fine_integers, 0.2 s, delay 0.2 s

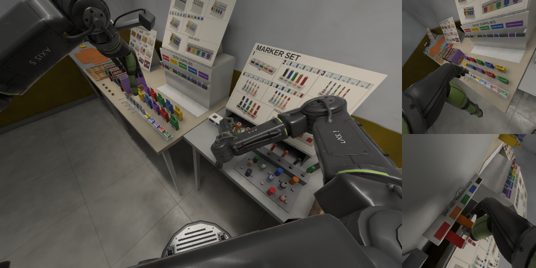R 490 -276 68, 34 -91 -24, 91 38 -15, 10, tips 15 28 124, 16 62 126, 7 45 63, -10 43 56, -22 42 51. L 555 99 300, 0 0 -100, -100 0 0, 96, tips 15 12 123, 21 -106 124, 4 -106 125, -13 -107 122, -28 -104 102. Base. Camera 99 -17 522, 64 -14 -75, -21 -98 0
49009,-27630,6843,9642,16590,-9509,1005,1531,2847,12422,1567,6226,12561,672,4478,6315,-997,4321,5567,-2186,4169,5112,55501,9908,30032,22212,-22212,-36,9600,1506,1197,12309,2112,-10564,12424,395,-10617,12530,-1256,-10691,12154,-2814,-10439,10221,0,0,0

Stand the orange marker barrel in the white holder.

49015,-27642,6820,9642,16593,-9510,1694,1528,2469,12419,1532,6929,12554,673,4426,6931,-994,4091,6156,-2128,3894,5533,55516,9901,30017,22214,-22214,-24,9600,1505,1197,12309,2112,-10564,12424,395,-10617,12530,-1257,-10691,12154,-2814,-10438,10221,2,0,-2
